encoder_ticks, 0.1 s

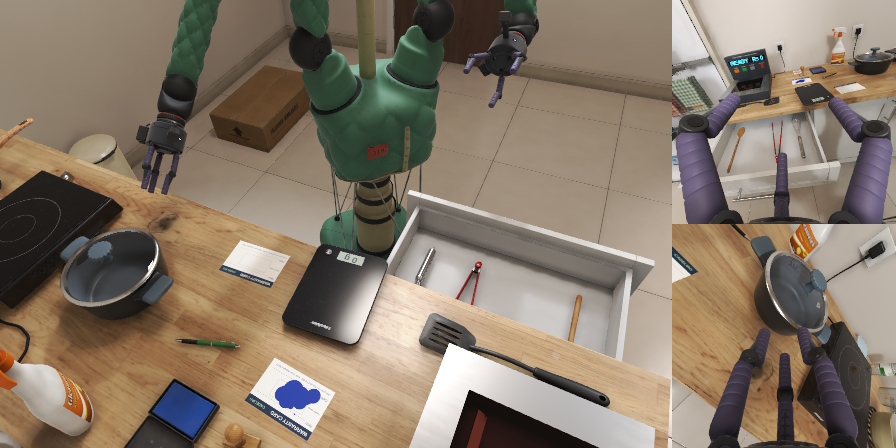R joints 70 -30 60 94 111 30 -39, 320 -646 297, 72 -47 -52, 31 -46 83, 37. L joints 28 -21 36 131 95 65 38, 410 134 411, 68 -73 -7, -68 -66 30, 102. Torso joints 246. Camera 1152 -398 946, -65 13 -75, 29 95 -9
2847,1701,2730,3116,3307,2388,1603,37,2363,1813,2462,3542,3125,2785,2483,102,246

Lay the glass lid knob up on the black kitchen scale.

2805,1702,2786,3035,3357,2309,1479,36,2363,1813,2462,3542,3125,2786,2483,102,246
